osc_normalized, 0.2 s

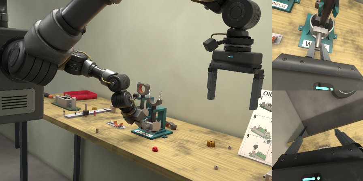R 432 -619 1203, 0 0 -100, 0 100 0, 110. L 712 27 913, 70 8 -71, 12 -99 0, 18. Base. Camera -214 -1024 1343, 63 76 -18, 77 -63 6

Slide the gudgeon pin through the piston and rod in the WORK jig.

[0.000, 0.000, 0.000, 0.000, 0.000, 0.000, -1.00, 0.039, 0.002, 0.000, 0.000, 0.000, 0.000, 0.98, 0.000, 0.000, 0.000]
